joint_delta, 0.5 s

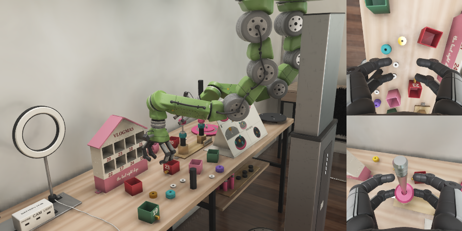R joints -46 -17 41 73 133 66 -68, 520 106 195, 74 17 -65, 23 -97 0, 33, tips 18 -25 130, 18 24 130, -18 25 130, -18 -25 131. L joints 38 -13 36 80 132 124 -79, 366 451 131, -1 11 -99, 100 6 0, 46, tips 18 31 131, 18 -31 130, -18 -31 131, -18 31 131. Torso joints 826. Base. Camera -413 1283 674, 61 -74 -29, -78 -63 -4

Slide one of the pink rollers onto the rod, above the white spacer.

R497524439463484410586501i500500500m500492498r500509497 L500500500501500500500499t500500499i500500500m500500499r500500500
